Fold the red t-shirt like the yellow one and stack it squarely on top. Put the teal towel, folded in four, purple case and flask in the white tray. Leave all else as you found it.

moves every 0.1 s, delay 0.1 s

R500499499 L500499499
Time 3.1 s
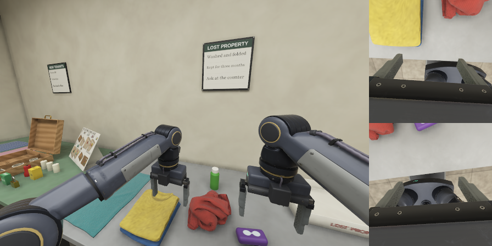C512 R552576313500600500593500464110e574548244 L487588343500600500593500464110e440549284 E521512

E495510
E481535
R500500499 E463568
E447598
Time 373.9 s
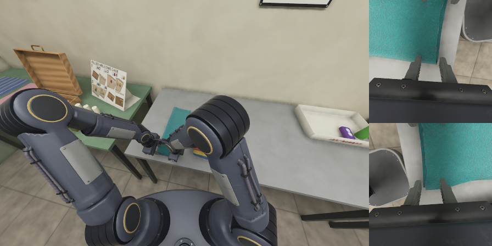C550 R487671331493597522523480595037e514546286 L460671339516597517477520405036e421548298 E500550

R501509499 L500510499
R501508500 L501507499
R501507499 L501506499
R501504499 L501504499
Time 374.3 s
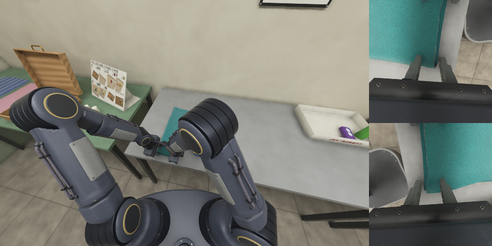C550 R487675331493597523523479595037e511548287 L460675339517597517477520405036e423550301 E500550

R501502499 L501503499
hold
R501501499
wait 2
R501501499500500500495 L500501499500500500495
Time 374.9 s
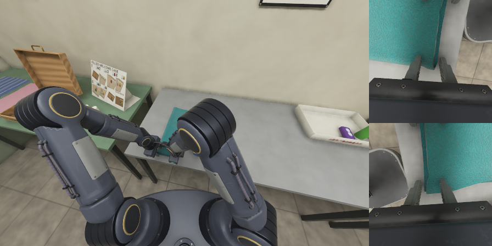C550 R487675331493597522523480595036e511549288 L461675339516597517477520405036e424550302 E500550

hold
hold
hold
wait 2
R500501500501500500495 L501500501501500500495
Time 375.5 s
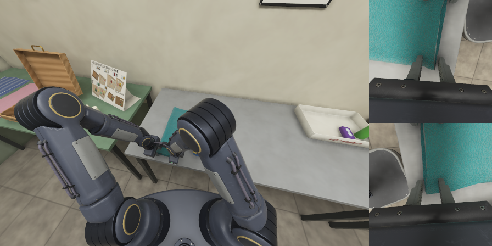C550 R487675331493597522523480595031e511549288 L460675339516597517477520405031e423550302 E500550

R501501502 L501501502
R501502503500500500494 L501501502500500500495
R501502504 L502502503
R501502503500500500494 L501502503500500500494
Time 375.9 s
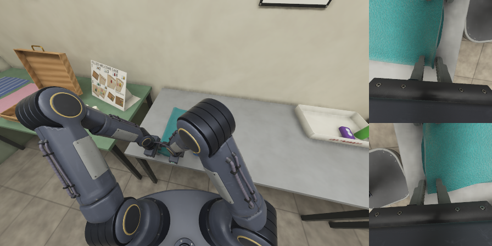C550 R487676332493597522523480595022e511549289 L461676340516597517477520405021e423551303 E500550

R502502503501500500500 L502502503
R502501503501500500494 L502501503501500500494
R502501502 L502501504
R502501502500500500496 L501501503500500500496
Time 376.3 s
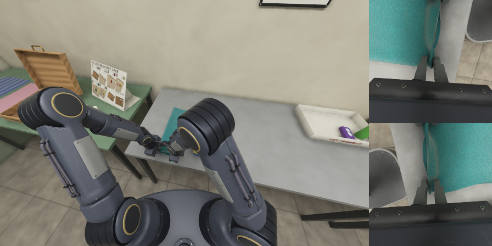C550 R487676333493597523523479595012e511549290 L461676341516597517477521405012e424551303 E500550

R502501502 L501500503
R502501502
hold
R501501500500500500497
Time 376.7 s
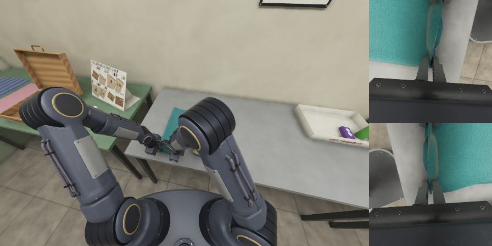C550 R487676334493597523523479595009e511549290 L461676342517597517477520405008e423552303 E500550

R501501499
hold
hold
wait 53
R501499499 L500498500
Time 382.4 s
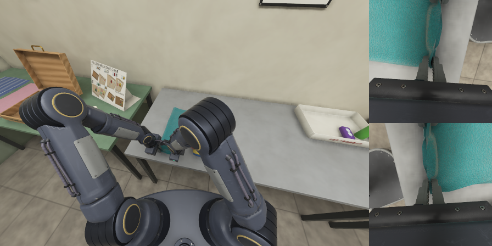C550 R487675334493597523523479595007e511549290 L461676342517597517477521405008e423552303 E500550

R502496500499500500500 L500495501
R502490502498500500500 L500489502499499500500
R502484504498500501490 L501483504
R502480506497500501500 L502479506498500501500
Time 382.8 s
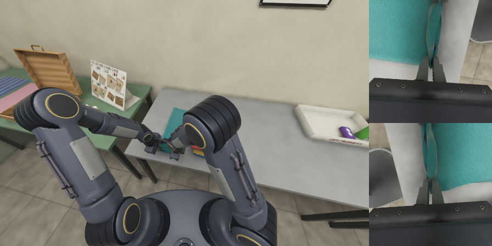C550 R488672335492597521523481595006e515547290 L461671343517597516478520405008e421550300 E500550

R504478508497501501500 L502478507497500501500
R504476510497501501500 L503477509497500501500
R504476512497500501500 L504476511497500501500
R504478513497500500500 L504477513497500501500
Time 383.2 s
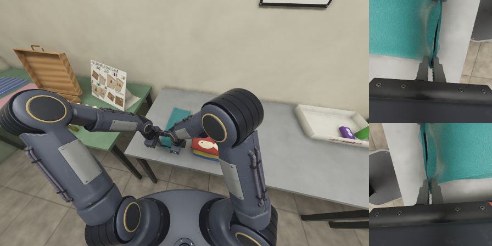C550 R489662340491598517524486596005e525544291 L462662347515598512477515404008e419549297 E500550

R504479515497500500500 L504479515497500501500
R504480516497500501500 L505480516497500500500
R505481517496500501500 L505481517496500500500
R505483517497500501500 L505483517497500501500
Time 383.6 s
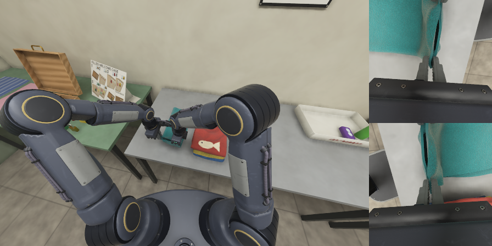C550 R491654347491599512524491597005e531543293 L464654354515599507477510403008e419550298 E500550

R505484518497500501500 L505484517497500501500
R506485518497500501500 L506485518498500501500
R506486520 L506486520498500501500
R505488520498500501500 L506487521498500501500
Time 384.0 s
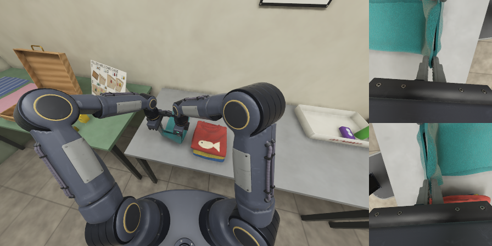C550 R493647355489599508524495597005e535544297 L466647362513599503477506403008e421552302 E500550

R505488521498500501500e500507511 L505487521497500501500
R506490520498500500500 L505489520
R505492517498500500500 L504492517499500500500
R504495512 L503495511499500500500
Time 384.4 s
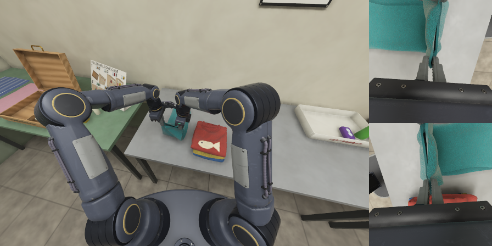C550 R495643363489599505524498597005e535547301 L468643370513599500477503403008e424555307 E500550

R502497507 L503496507
R501498502
L500499500
hold
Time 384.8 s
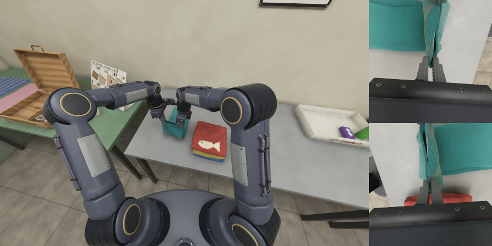C550 R495643365489599504524498597005e535547302 L469642372513599499477502403008e425556309 E500550

hold
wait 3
R500496499499500500500 L501496499
R500493498 L501493498499500501500
R500489497499500501500 L501489498
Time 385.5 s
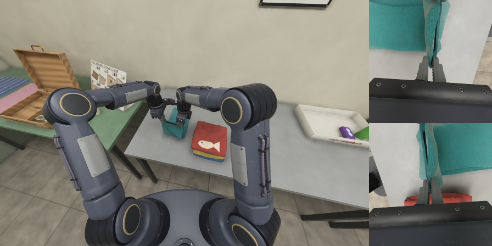C550 R495642365489599504524499597005e535547302 L468642372512599499477502403008e425556309 E500550

R500487497 L501488498499501500500
R499488498 L501488497499501500500
R499491498499500500500 L501492498
L501495499499500500500
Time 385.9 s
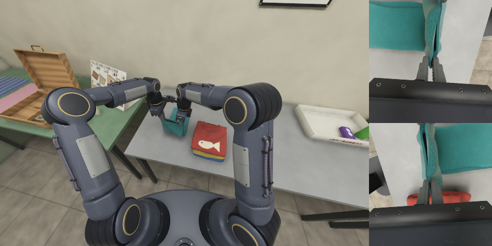C550 R495637365488599503524500597005e536546300 L468637372512599498476501403008e426555308 E500550

hold
hold
hold
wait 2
B508498500
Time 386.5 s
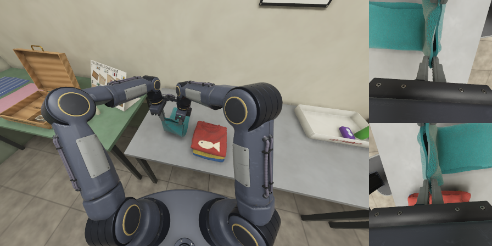C550 R495637364488599503524500597005e536546300 L469637372512599497476500403008e426555308 E500550

B522495500
B537491500
B546489499
B548488499
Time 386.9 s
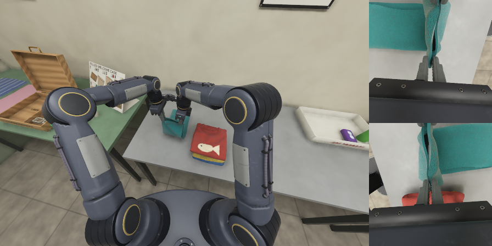C550 R495637365488599503524500597005e537546304 L469637372512599497476500403008e427555312 E500550

B542489500
R500497496 B530492500
B514497500
hold
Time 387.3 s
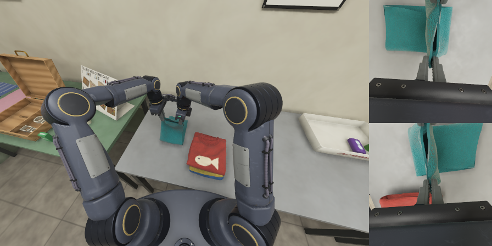C550 R494637364488599502524501597005e536546299 L468637371512599496476499403008e425555306 E500550

hold
hold
hold
hold
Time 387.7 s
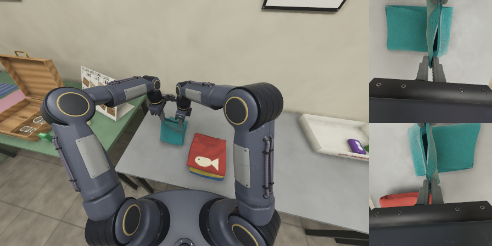C550 R495636364488599503524500597005e537546300 L469636372512599497476500403008e426555308 E500550

hold
L500499498
hold
hold
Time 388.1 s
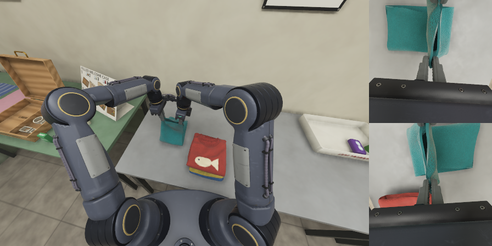C550 R495637364488599503524500597005e537546300 L469637372512599497476500403008e426555308 E500550

R501500501 L501500501
R501502504 L501501504
R501504508499500500500 L502504508499500500500
R502506512 L502506512
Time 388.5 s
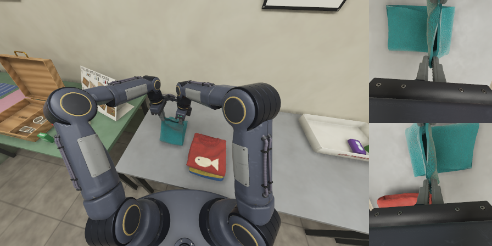C550 R495638367488599502524501597005e536547302 L469637374512599496476499403008e426556310 E500550

R503508516499500501500 L502509515498500501500
R503511517498500501500 L503510517
R504512518498500501500 L504512518499500501500
R503513518 L503512518499500501500
